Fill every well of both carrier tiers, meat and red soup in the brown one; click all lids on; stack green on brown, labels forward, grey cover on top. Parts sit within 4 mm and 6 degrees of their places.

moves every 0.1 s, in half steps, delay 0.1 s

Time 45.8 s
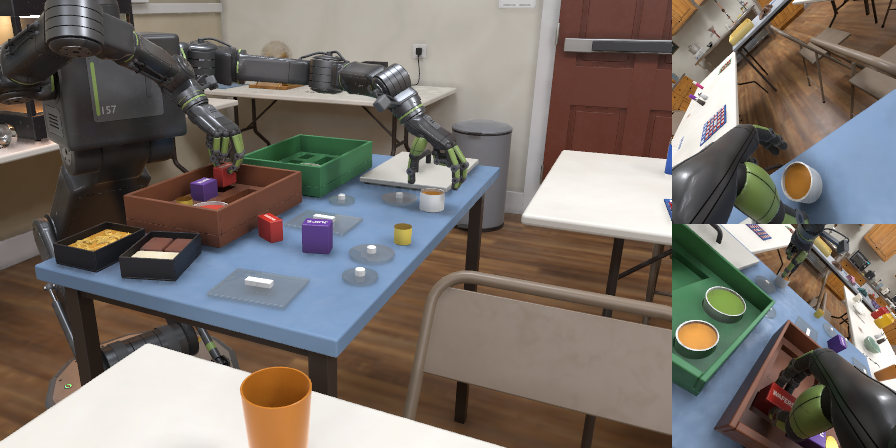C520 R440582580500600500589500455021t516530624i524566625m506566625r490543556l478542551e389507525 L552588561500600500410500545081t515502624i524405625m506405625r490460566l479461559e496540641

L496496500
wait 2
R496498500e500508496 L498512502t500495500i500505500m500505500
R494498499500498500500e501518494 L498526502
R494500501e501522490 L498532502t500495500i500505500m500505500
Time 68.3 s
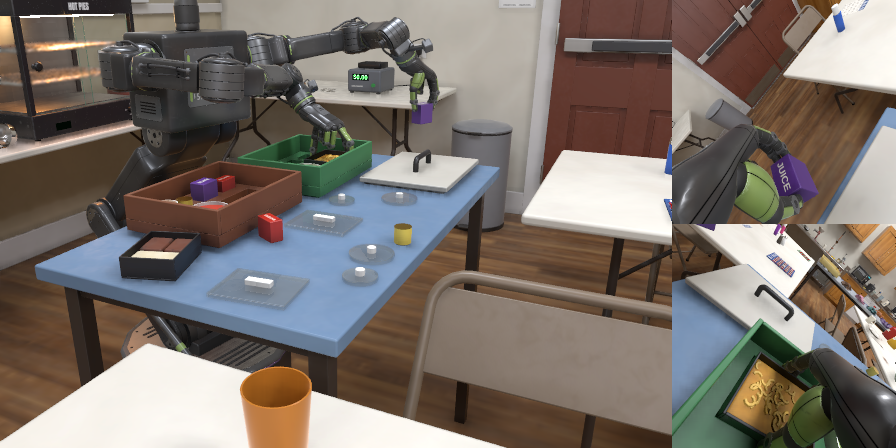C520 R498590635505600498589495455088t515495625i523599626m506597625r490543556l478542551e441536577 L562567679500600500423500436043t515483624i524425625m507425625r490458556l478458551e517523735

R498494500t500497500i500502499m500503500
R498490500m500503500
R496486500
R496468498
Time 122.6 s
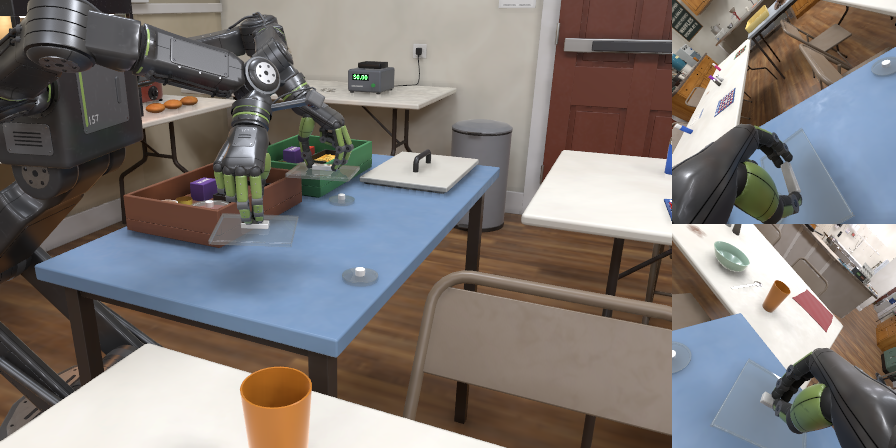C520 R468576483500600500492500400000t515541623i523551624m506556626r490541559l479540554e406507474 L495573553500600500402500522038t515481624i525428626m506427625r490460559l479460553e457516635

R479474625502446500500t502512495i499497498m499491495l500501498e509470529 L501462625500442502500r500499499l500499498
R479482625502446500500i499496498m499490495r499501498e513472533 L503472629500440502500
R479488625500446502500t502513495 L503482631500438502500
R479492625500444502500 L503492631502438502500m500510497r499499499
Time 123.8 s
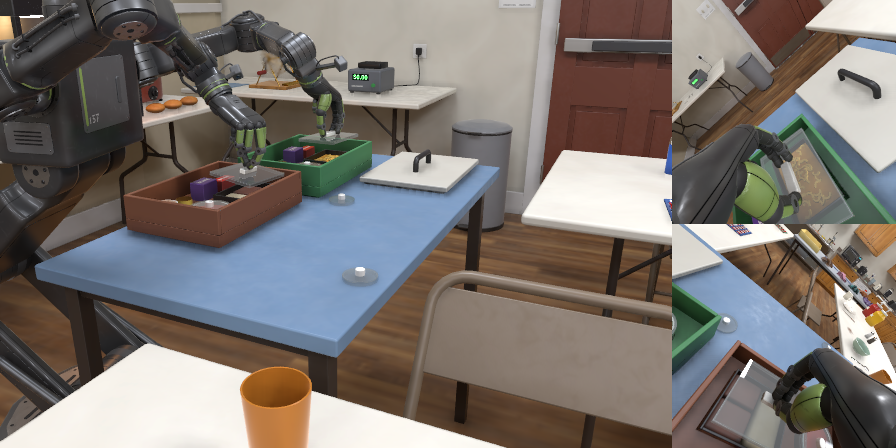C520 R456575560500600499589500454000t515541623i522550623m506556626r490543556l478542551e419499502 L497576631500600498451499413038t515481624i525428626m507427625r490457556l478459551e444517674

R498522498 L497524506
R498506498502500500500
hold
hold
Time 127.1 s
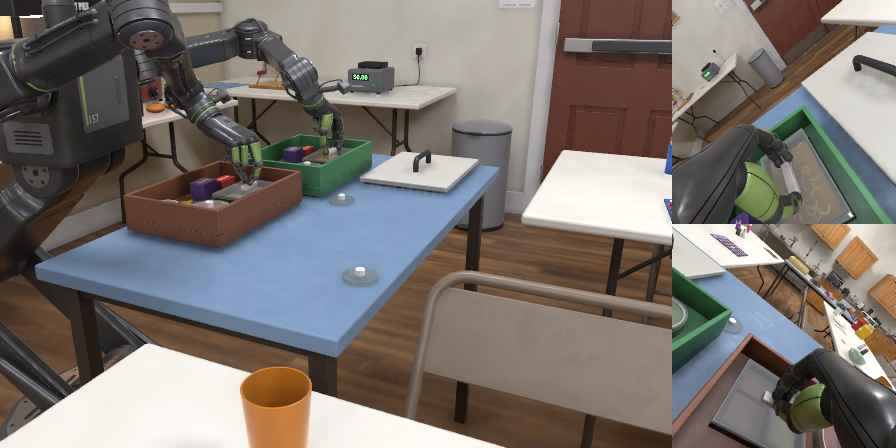C520 R455584560515599494587484454000t515541623i522550623m506556626r490543556l478542551e423503509 L498586634503600502456504410038t515481624i525428626m507427625r490457556l478459551e446521674

R500526498499500506500 L498520498497500506500
R498536498500500504500 L498526498
R498536498 L498528498
R500536496
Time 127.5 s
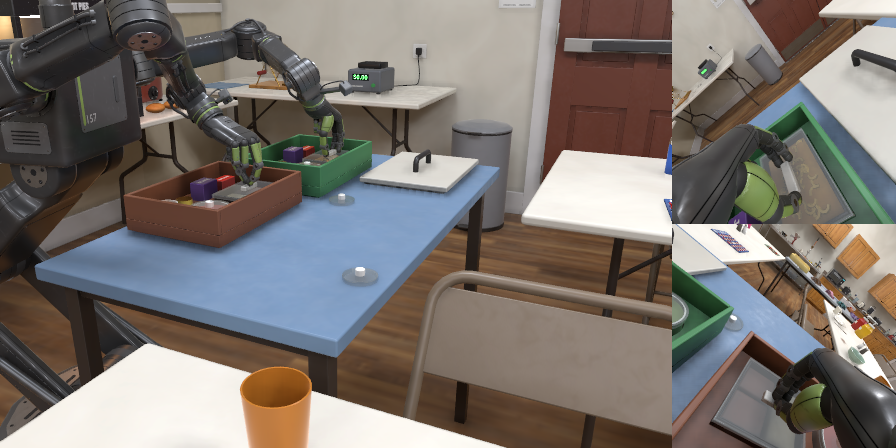C520 R455584560514599493587485454000t514542622i522551623m506557626r490543556l478542551e424504509 L498588634501600501456501410038t515480624i525428626m507427625r490457556l478459551e446522673

R500536496501500506500
hold
R500534496t502511495i500497499m500489495 Lt501485497i498508498m499507498
R500524496t502505497i500501500m500494496r500499502l500499501 L498518500t500495499i499503499m500503499
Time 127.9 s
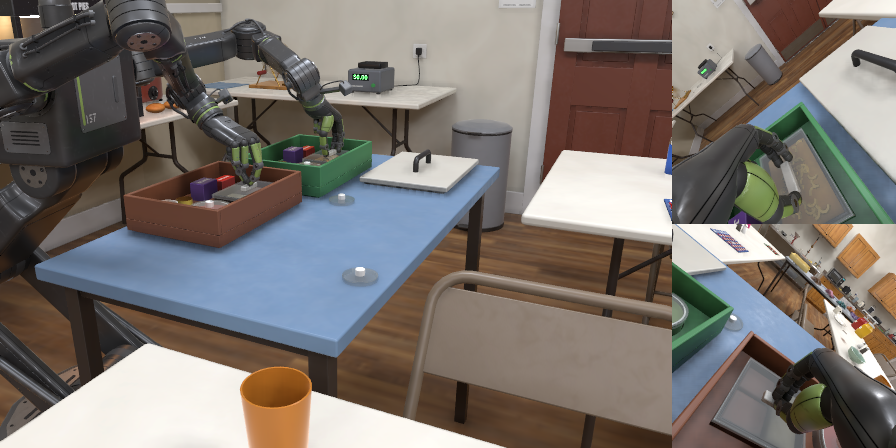C520 R455584560513599493587485454000t514542622i522551623m506557626r490543556l478542551e424504509 L498588634501600500456501410038t515480624i525428626m507427625r490457556l478459551e446522673

R500514498t501494501i501510502m501503499r500499503l501498505 L498510500t500501500i500499500m500499500
R498504498t500486502i502515502m500510500r500498508l501497506 L498502500t500503500i500497500m501497500
R498494498t501484503i502518503m500511501r500499505l501499507 L498492500502500502500t500504500i500496500m500496500
R500476496t500483503i501518503 L496478498
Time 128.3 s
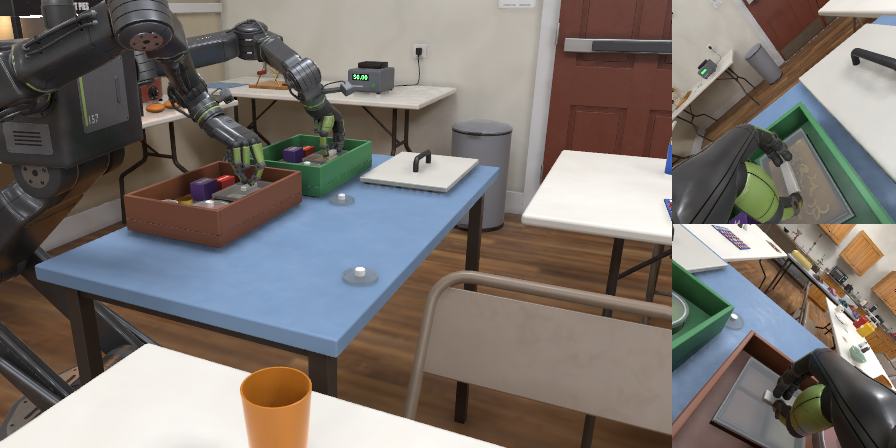C520 R455584560511599494588487454003t515539622i523554623m506560625r490541560l479539555e423503508 L498588634500600501456501410041t515482624i525427625m506425625r490457556l478459551e446522673

R503460488500502500500t500494501i500507501m500503500r500500502 L497464494502502500500
R516456463502506500500t500499500i500501500r500500502 L496448481500506500500t500499500i500498500r500501502l500501501
R534460439502510502500t500502500i500498500r500500502l500500501 L498442466500512500500r500502505l501502505
R551468415502514504500i500498500r500500502 L502446442500522500500r500501504l500501504
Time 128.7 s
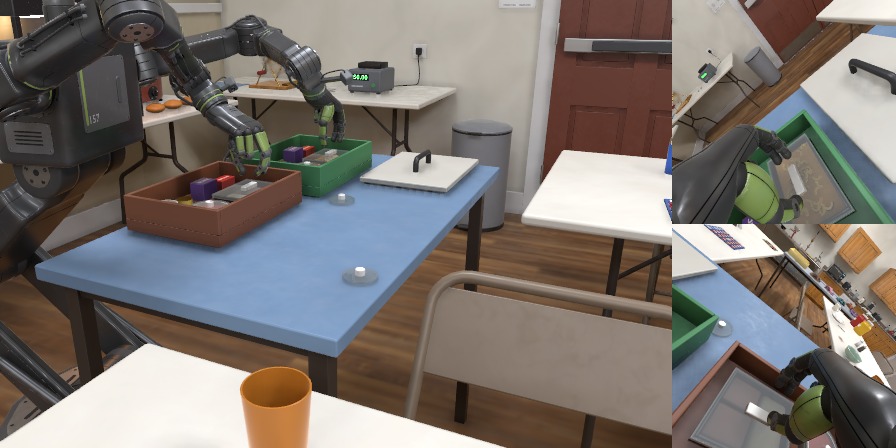C520 R458577555511599494586488451028t515525625i524569625m506568625r490541564l479539559e420500504 L498579632499600501453500412047t515484624i524423625m506422625r490457557l478459551e446519673

R561476400502516502500t500501500 L506456422500528500500i499500500r500502506l500501503
R565484394504518502500 L509466410500532498500t500500501r500501505l500500502
R565490394504518502500 L507478408500534498500
R563496396502518502500 L505488408500536500500l501500502
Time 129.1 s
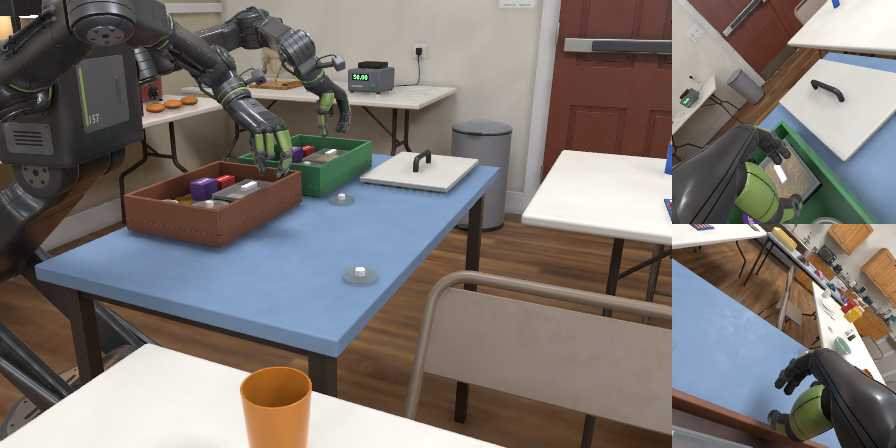C520 R472573534507600495580492440026t515526625i524568626m506568625r490540566l478539560e414500490 L500571615500600501435501424046t515484624i524422625m506422625r490459564l478461556e449514665

R561500396502518502500 L506496406498536500500r500500502
R563504396502516502500 L508504406498536500500l500500502e518498446
R563506394502516502500 L508512406498536498500l500500502e516500443
R563512396502518500500 L507522410498534498500
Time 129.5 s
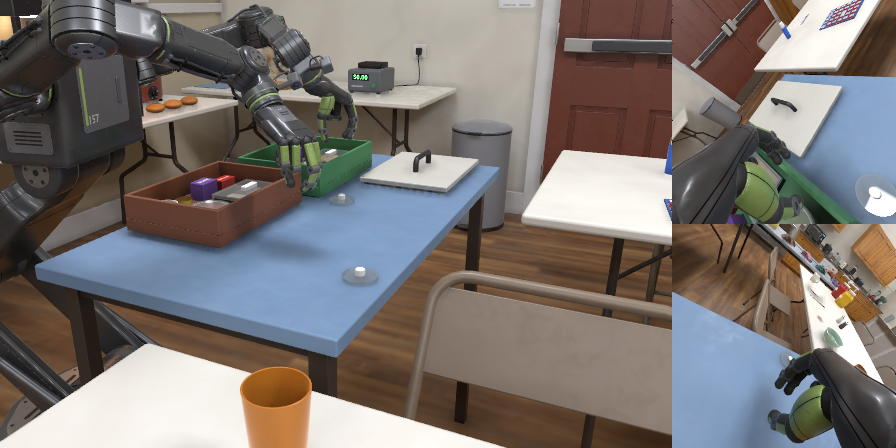C520 R486573511503600496572495431026t515526625i524568626m506568625r490540566l478539560e411504481 L502571594500600501417500444046t515484625i524422625m506422625r490459566l478461558e453513653

R563516398502518500500 L507532416498532500500
R563524400502518500500 L505546430500528500500
R560532404502516500500 L504556446500520498500
R555542415502514500500 L501562470498512498500
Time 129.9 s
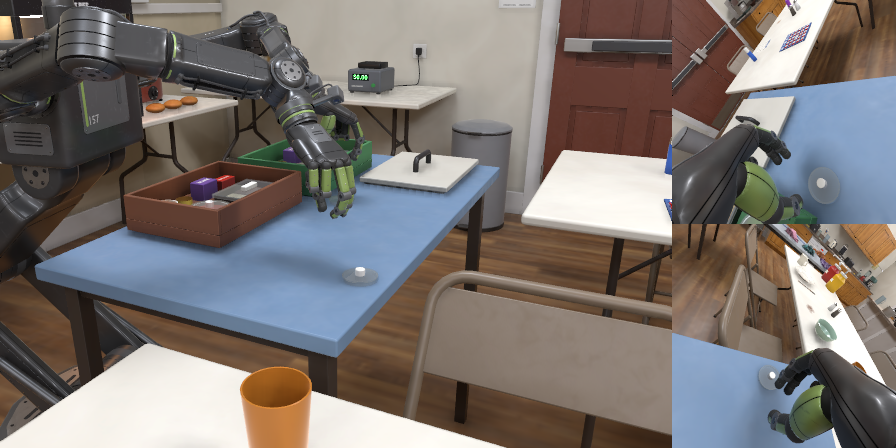C520 R500579488501600499562498421026t515526625i524568626m506568625r490540566l478539560e413512480 L503580577500600501407500464046t515484625i524422625m506422625r490459566l478461559e456516642

R545550430502512500500 L499560490
R528550459500508498500 L500548500
R514542483 L500532502
R504522498 L498514502
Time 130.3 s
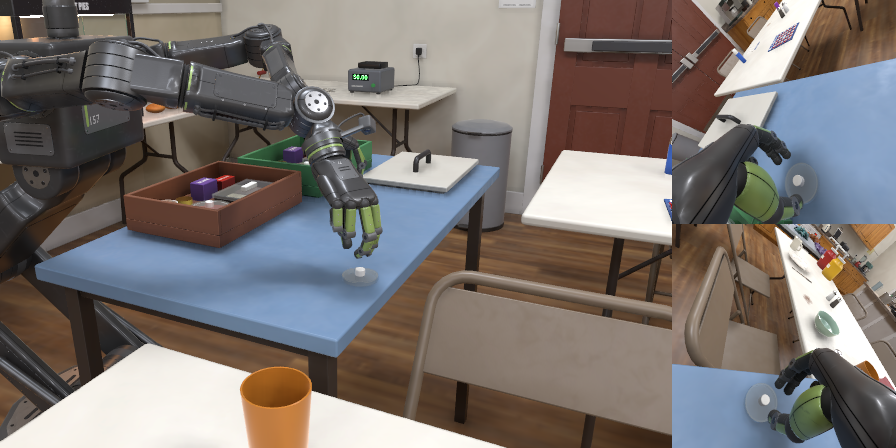C520 R509590475500600500556500417026t515526625i524568626m506568625r490540566l478539560e419524484 L504592574500600500405500468046t515484625i524422625m506422625r490459566l478461559e458523638

L496504502
R498498504
hold
R498498502
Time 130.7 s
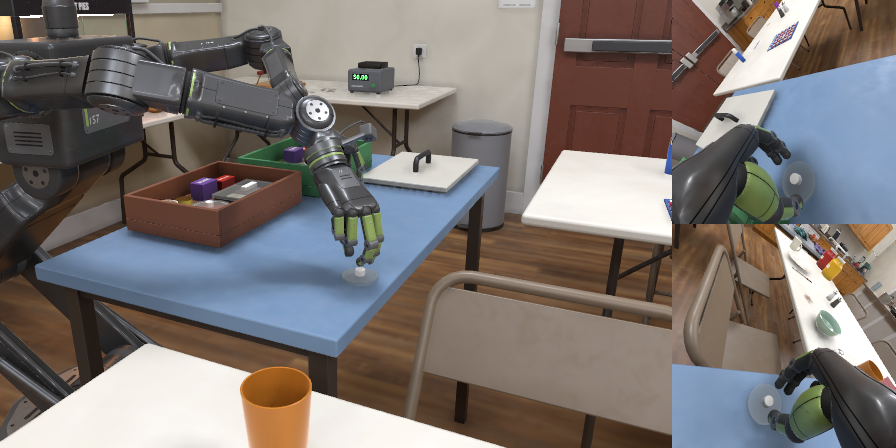C520 R509592474501600500555499417026t515526625i524568626m506568625r490540566l478539560e420526485 L503593574501600500405501468046t515484625i524422625m506422625r490459566l478461559e458524638

hold
R498498504 L498498504
R497496506
L500496504
hold
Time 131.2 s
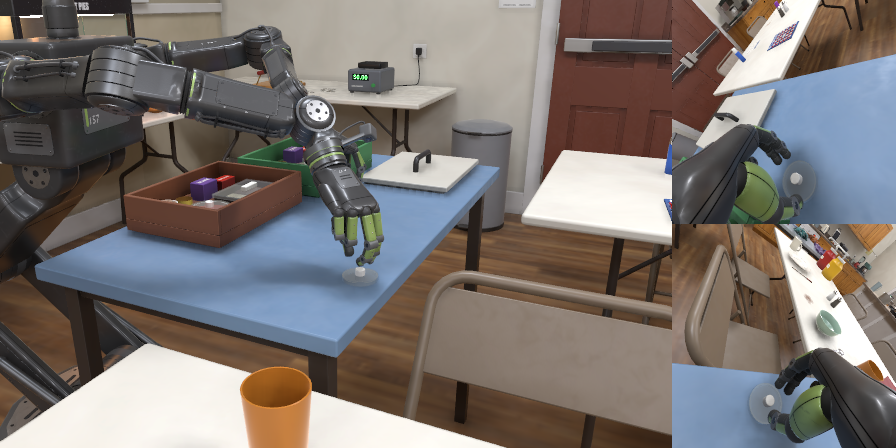C520 R509592475501600500555499417026t515526625i524568626m506568625r490540566l478539560e420526485 L503594575501600500405500468046t515484625i524422625m506422625r490459566l478461559e458524638

hold
hold
R502510502 L496508498t500495500i500510500m500510500
R504520504502500502500 L494518497500502502500
R502526504 L496522498t500495500i500505500m500504500
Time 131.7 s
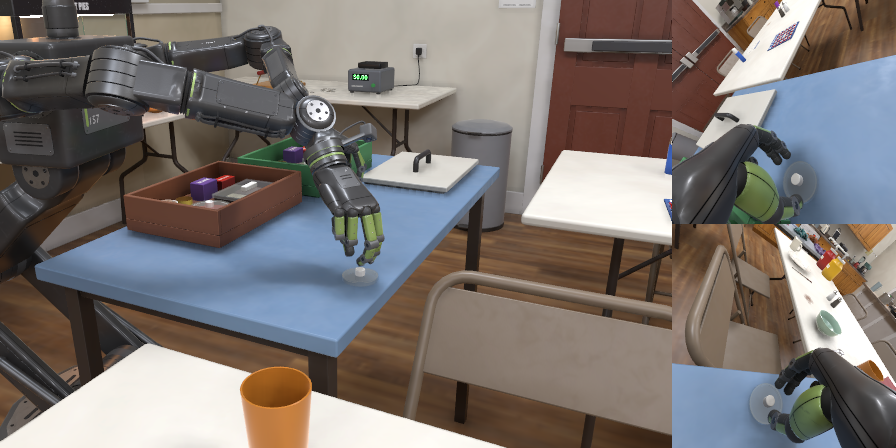C520 R509592475501600500556499417026t515526625i524568626m506568625r490540566l478539560e420526486 L503594574501600500405501467044t515483625i524424625m506424625r490459566l478461559e458524638

R500522502 L498518500t500496500i500503500m500503500
R498512502 L496510500t500496500
L496502502t500495500
Lt500495499i500502500m500502500r500500499
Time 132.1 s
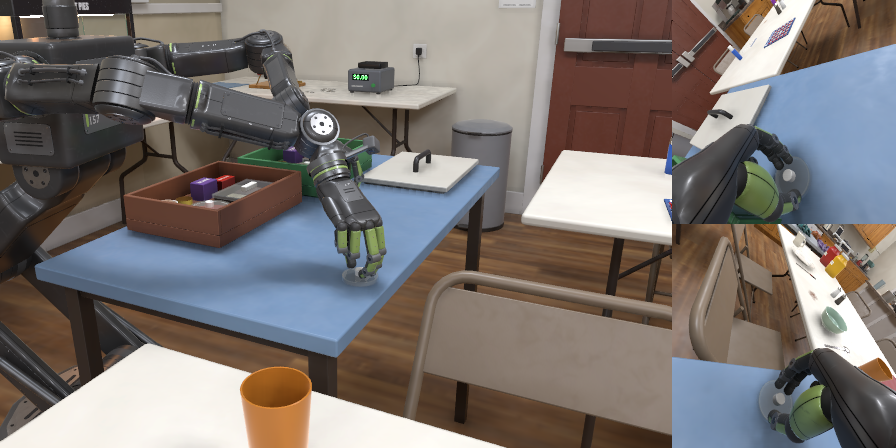C520 R510597476499600501555501417026t515526625i524568626m506568625r490540566l478539560e421529487 L503598574500600500405500468030t515477625i524432625m506432625r490459566l478461559e458526638

Lt500499500i501500500m500499500r500501500
Rt500505500i500494500m500495500 Lt500495500i500505500m500504500
Lm500504500
Rt500505500i500494500m500495500 Lt500495500i500505500l500500501
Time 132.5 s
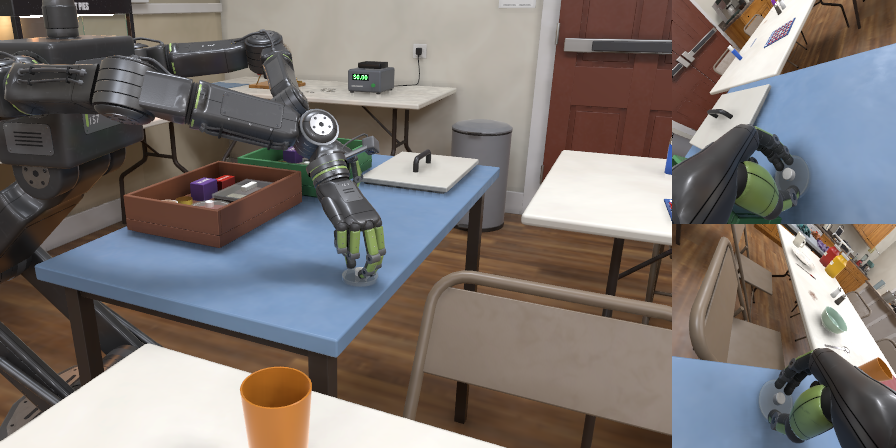C520 R510597476499600501555501417025t515527625i524567626m506567625r490540566l478539560e421529487 L503598574500600500405500468025t515473624i524434625m506433625r490460566l478461559e458527638

Rt500505500i500494500m500495500 Lt500495500i500505500m500505500
Rt500505500i500494500m500495500 Lt500495500i500505500
Rt500505500i500494500m500495500 Lt500495500i500506500m500505500
Rt500505500i500493500m500495500 Lt500495500i500499500m500499500
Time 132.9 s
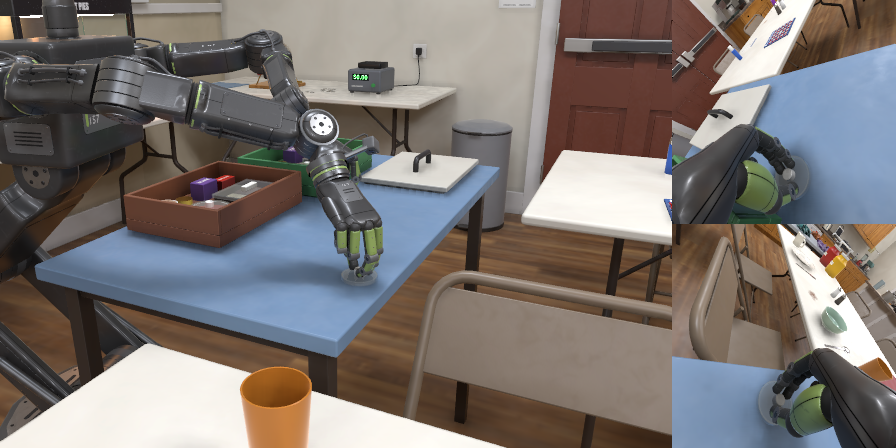C520 R510597476499600501555501417011t515533625i524559626m506560626r490540566l478539560e421529487 L503598574500600500405500468014t515468625i524440626m506438625r490460566l478461560e458526638

Rt500505499i499497499m500498499 Lt500495500i500498500
Rt501512496i498494497m500495497r500500498l501500498 Lt500495498i499504499m500503499
Rt502520492i497492496m500492495r500500497l501500497 Lt501489496i498510497m500508497r500499498l501500498
Rt502521492i498490496m500491496 Lt502483493i497514496m499511496r500500497
